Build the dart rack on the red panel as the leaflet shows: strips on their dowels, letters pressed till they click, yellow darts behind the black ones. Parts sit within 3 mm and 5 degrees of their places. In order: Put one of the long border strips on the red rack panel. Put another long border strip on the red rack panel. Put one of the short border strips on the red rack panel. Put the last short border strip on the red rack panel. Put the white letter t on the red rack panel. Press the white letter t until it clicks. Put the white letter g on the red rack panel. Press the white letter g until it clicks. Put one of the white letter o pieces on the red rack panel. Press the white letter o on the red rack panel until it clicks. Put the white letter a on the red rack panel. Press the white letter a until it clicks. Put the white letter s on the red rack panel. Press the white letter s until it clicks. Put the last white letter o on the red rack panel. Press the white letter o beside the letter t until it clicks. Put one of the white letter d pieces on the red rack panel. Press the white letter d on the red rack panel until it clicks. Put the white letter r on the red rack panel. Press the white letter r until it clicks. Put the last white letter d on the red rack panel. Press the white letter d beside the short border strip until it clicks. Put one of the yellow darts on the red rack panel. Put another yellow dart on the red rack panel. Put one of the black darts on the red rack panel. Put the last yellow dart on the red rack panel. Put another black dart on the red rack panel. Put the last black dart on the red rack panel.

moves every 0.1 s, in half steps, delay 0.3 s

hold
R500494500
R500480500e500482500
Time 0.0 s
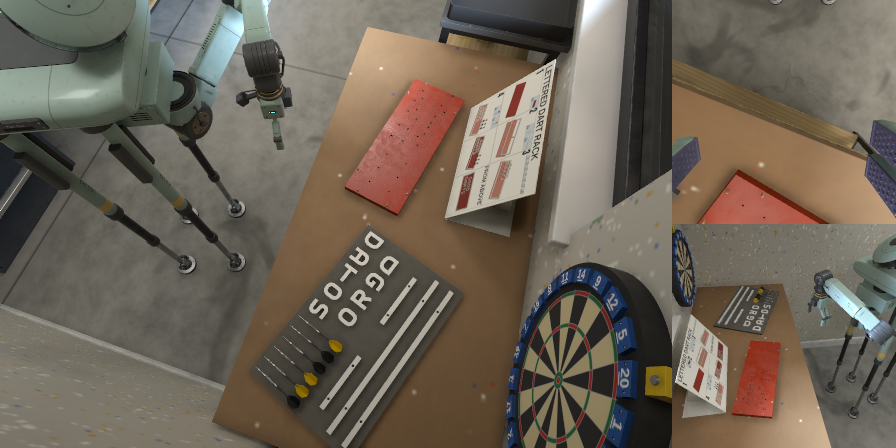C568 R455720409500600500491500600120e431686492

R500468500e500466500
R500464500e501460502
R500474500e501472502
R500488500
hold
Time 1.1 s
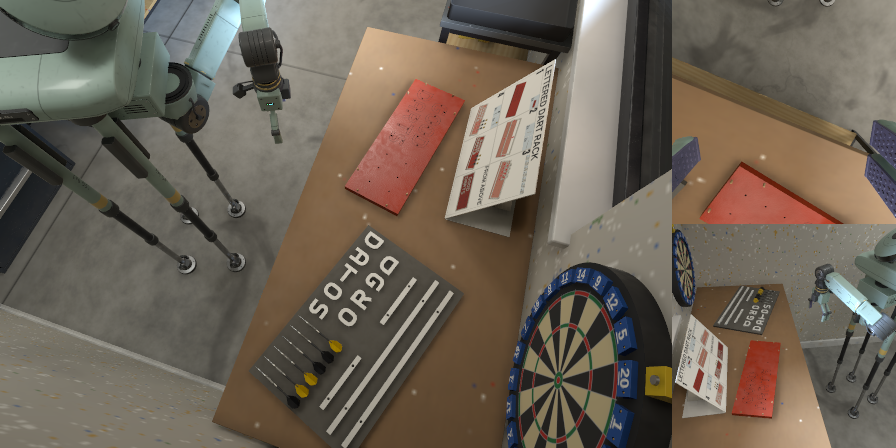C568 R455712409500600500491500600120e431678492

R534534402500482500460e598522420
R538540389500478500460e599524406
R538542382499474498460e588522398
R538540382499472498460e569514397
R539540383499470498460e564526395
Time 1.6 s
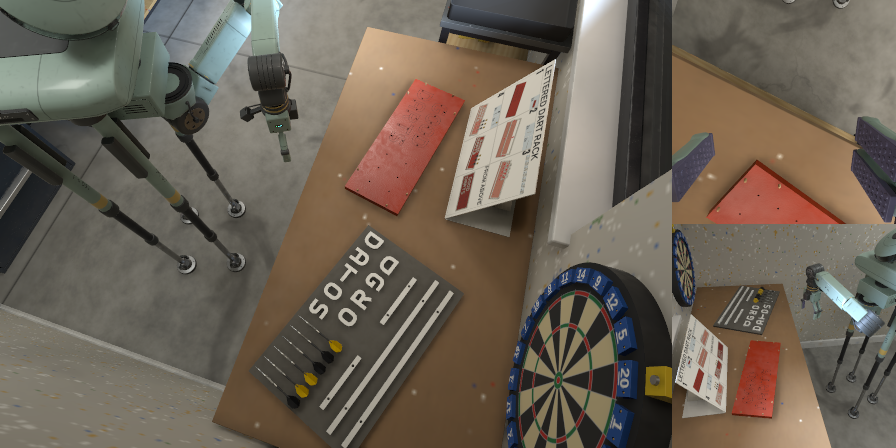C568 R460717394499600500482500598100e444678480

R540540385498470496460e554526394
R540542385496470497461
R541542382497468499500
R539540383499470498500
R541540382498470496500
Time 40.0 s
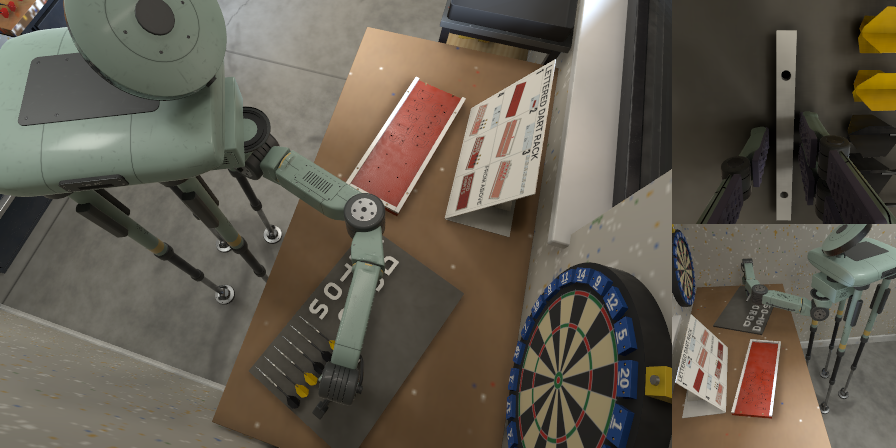C568 R495765249500600500421500562024e510710338

hold
hold
hold
hold
hold
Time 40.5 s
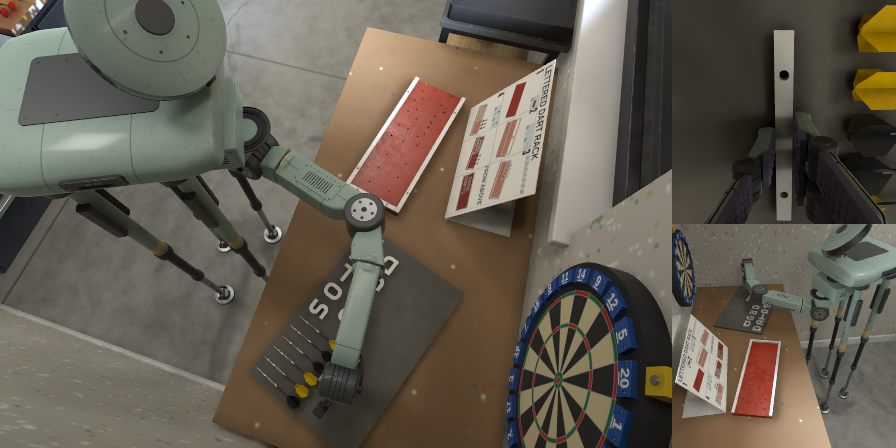C568 R495765249500600500422500563013e510710338

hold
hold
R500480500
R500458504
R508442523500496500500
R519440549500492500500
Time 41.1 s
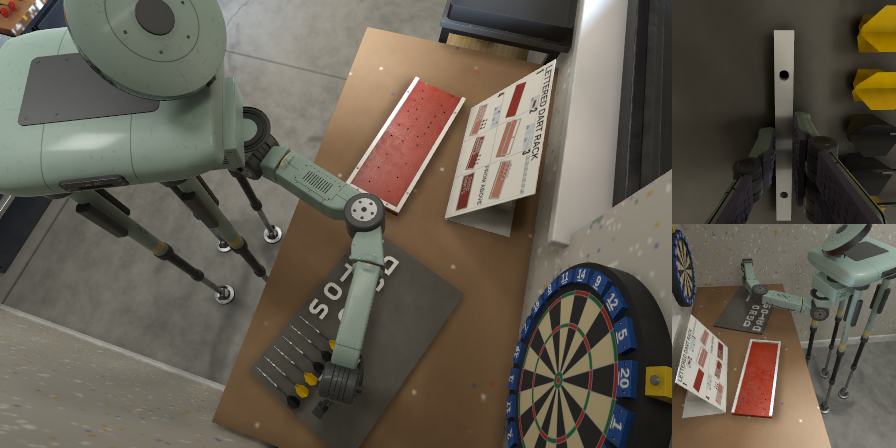C568 R495765249500600500422500562012e510710338

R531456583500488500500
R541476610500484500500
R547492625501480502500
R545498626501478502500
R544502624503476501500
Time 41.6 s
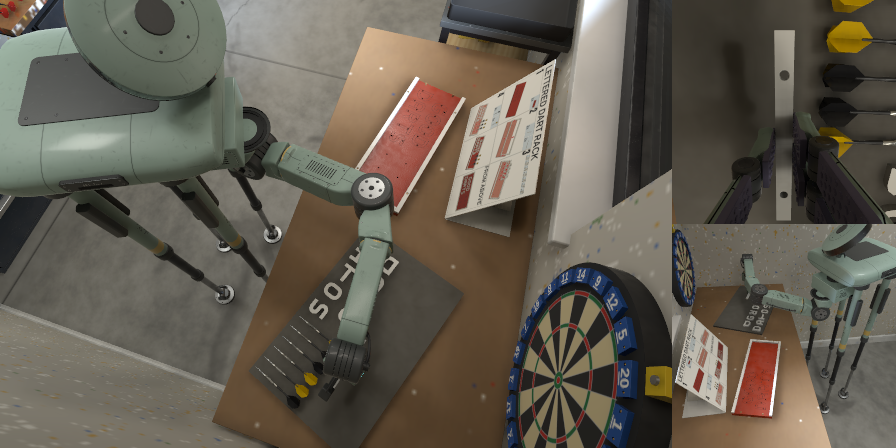C568 R500751262501600499418501557013e515703347

R546500627503474501500e524506624
R547500625503472501500
R547502625501472502500
R546502627501472502500
R544500624503470501500
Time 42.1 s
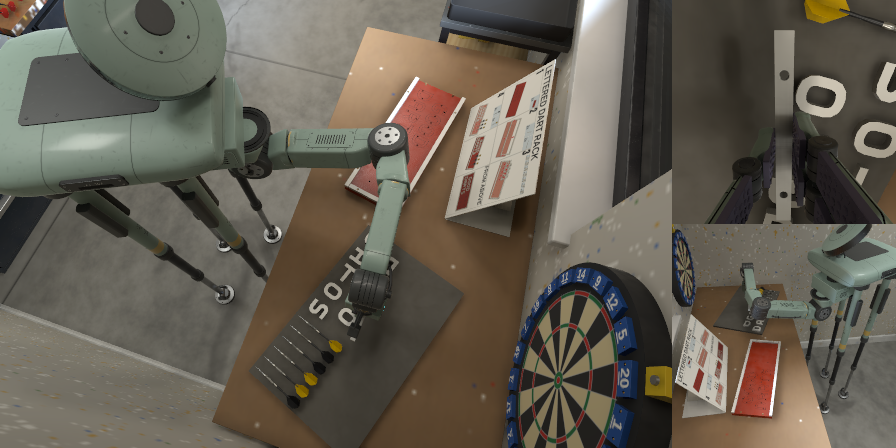C568 R512751295501600499408501539012e526702380

R548500626503468501500
R546500623501468502500
R546500623501468502500e461512612
R546500627503468501500e447494613
R545502621503470501500e438478604
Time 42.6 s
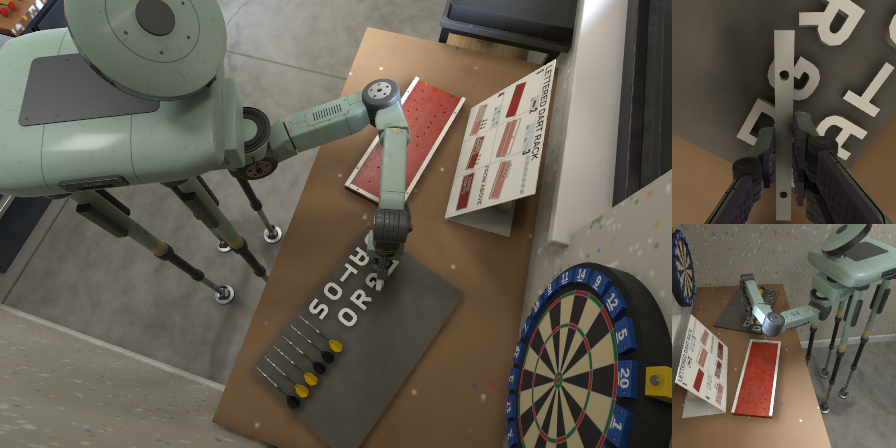C568 R524751328501600499401501512012e523703415

R546500623502468499500e433482595
R547500625500466500500
R547500625500466500500
R544500624503468501500
R544500624503468501500
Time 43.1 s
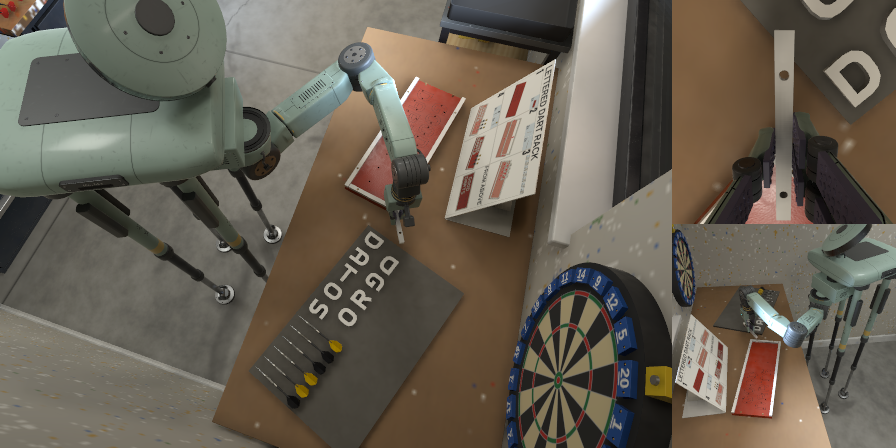C568 R535751358500600500401500486012e509702443

R544500624502468499500
R547500625502468499500
R545500621502470499500
R546500623502470499500
R545500626502472499500
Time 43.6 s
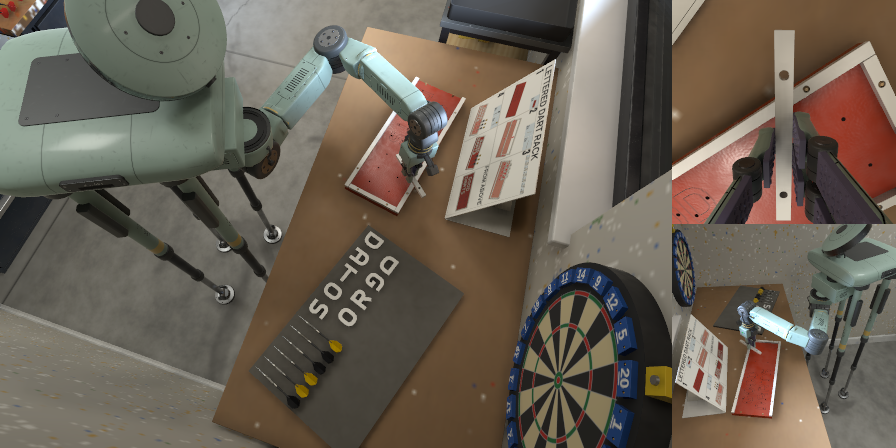C568 R548751394500600499411500454012e492704461

R545500621502472499500
R545500621502472499500
R546500623502474499500
R545500621502476499500
R546500623502478499500
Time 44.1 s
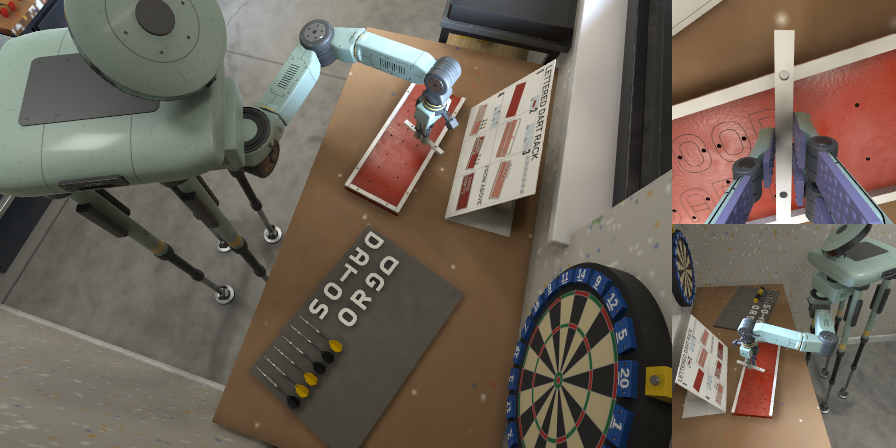C568 R560751427500600500427500432012e482705468

R546502618501480497500
R545506617501480497500
R541514605502484499500
R536522587504488498500
R526528561
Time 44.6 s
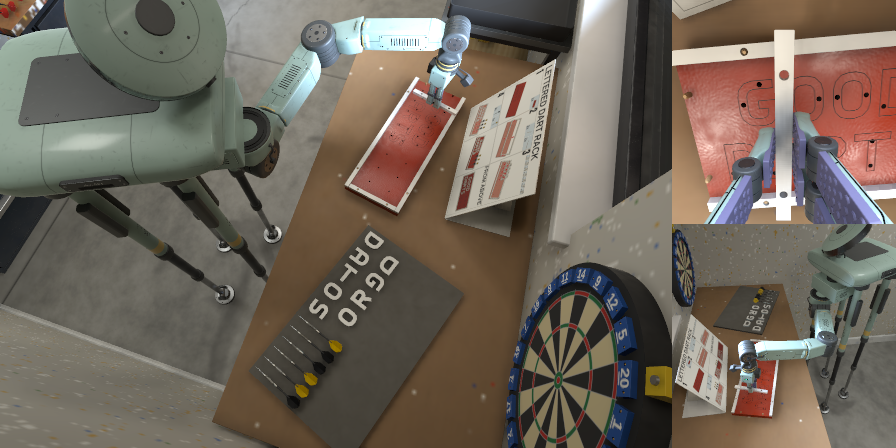C568 R571751456499600499441499419012e483706468

R518526538
R512518518
R507508508
hold
hold
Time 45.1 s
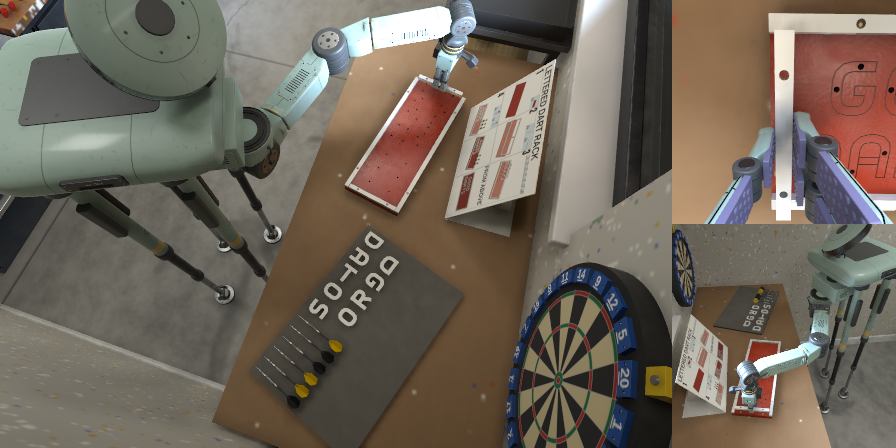C568 R578757478500600500449500414012e490708464

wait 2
R502502499
R502506499
R500510500
R500512500
R501512502
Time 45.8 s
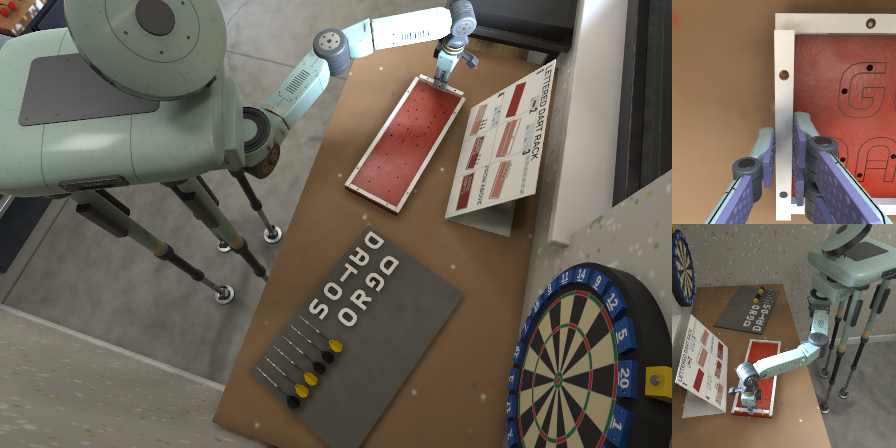C568 R579758478500600500449500414012e490709463

R500512500
R500512500
R500510500
R500510500
R500508500500500500512
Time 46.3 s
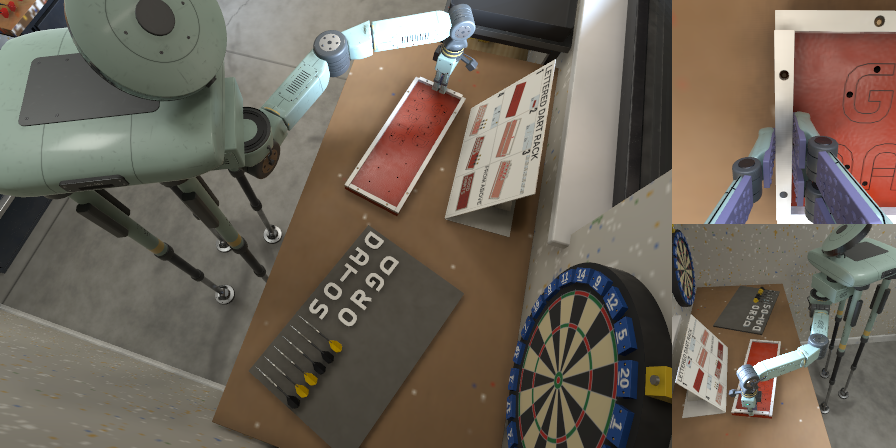C568 R579761478500600500449500414012e490710464

R500506500
hold
hold
hold
hold
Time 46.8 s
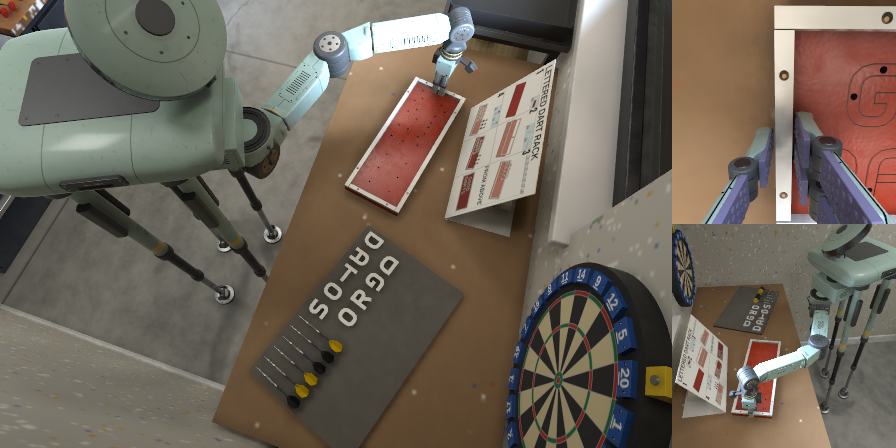C568 R579763479500600500449500414020e490711464

R500480500
R498458496500500500531
R487444473
R473448446
R457464416e460490526
R444484392498502501500
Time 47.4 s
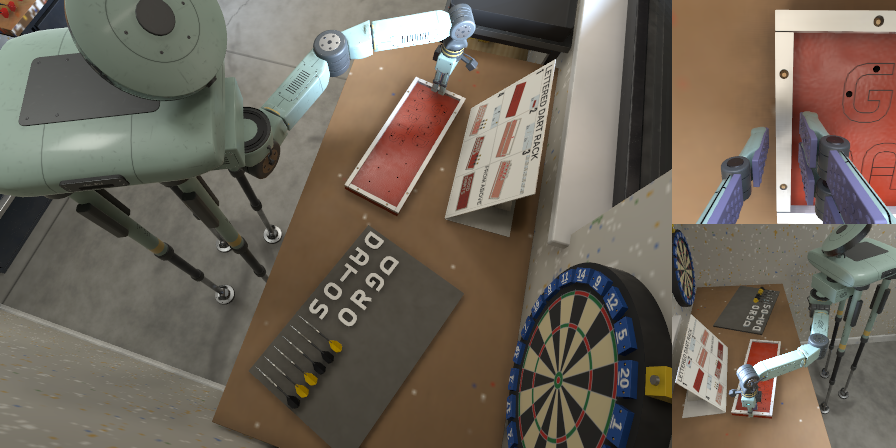C568 R579760479500600500449500414024e490709464

R438496381498504501500
R437500379
R436500378
R439500378497502504500
R438502377497504504500
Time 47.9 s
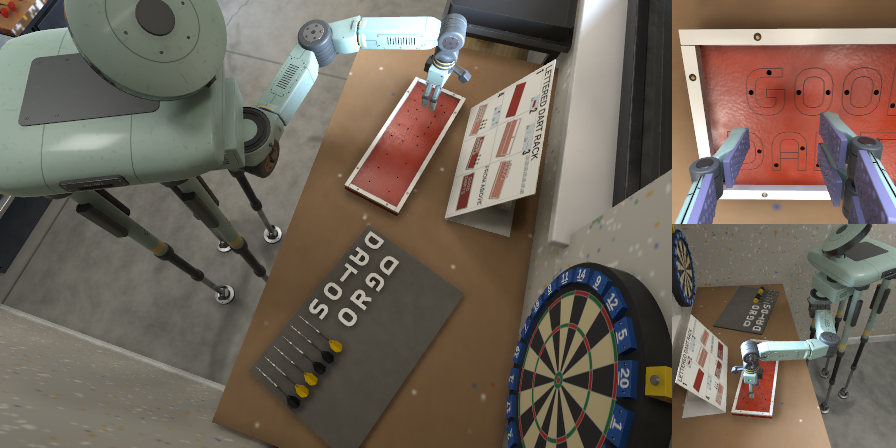C568 R568751456501600501447501415055e479706470

R440502380498504501500
R438500381498504501500
R436500378
R438500377496504502500
R439500378496504502500
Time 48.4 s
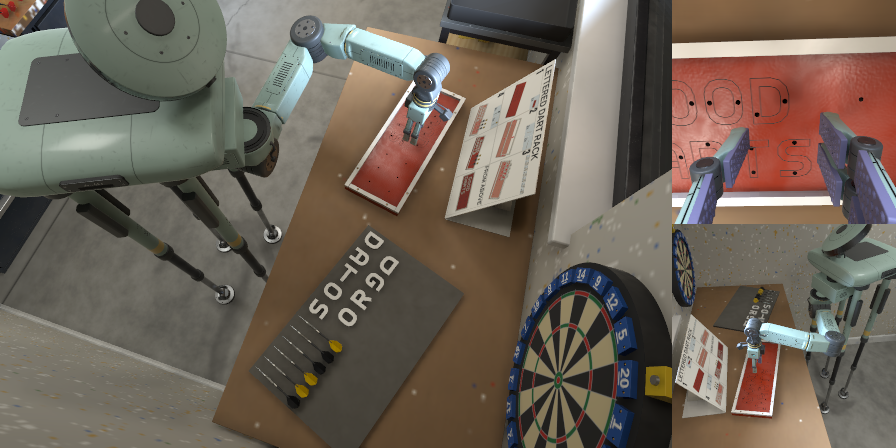C568 R551751424501600501445501416055e476705471

R439500378498504501500
R439500378498504501500
R440500380e563484452
R440500380498504501500
R436500378
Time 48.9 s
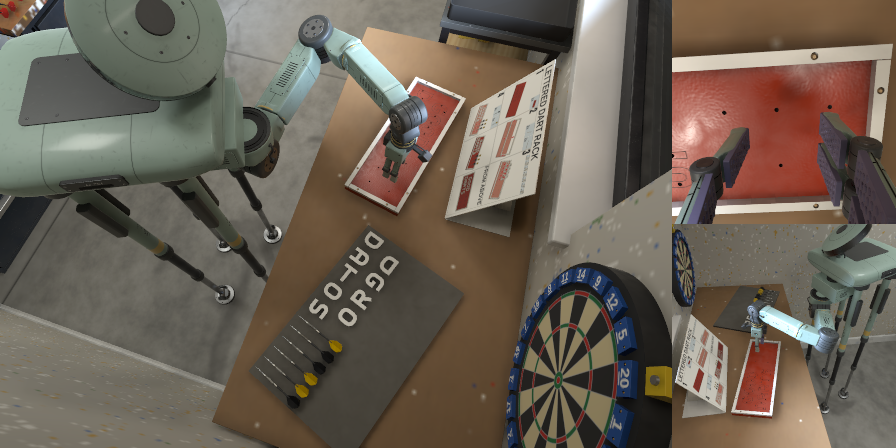C568 R535751392501600501443501418055e484700466

R437500379498504501500
R438500377
R439502378498502501500
R439502378498502501500e573502388
R442504384498502501500e570520382
